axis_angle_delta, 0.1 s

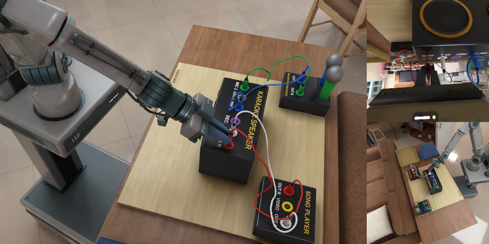R 623 43 177, 77 25 -59, -31 95 -1, 11. Base. Camera 769 -446 845, -31 55 -77, 87 49 0

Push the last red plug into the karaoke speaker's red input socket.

position: 0.0 0.0 -0.6; gripper: 0.0
base: 0.0 0.0 0.0
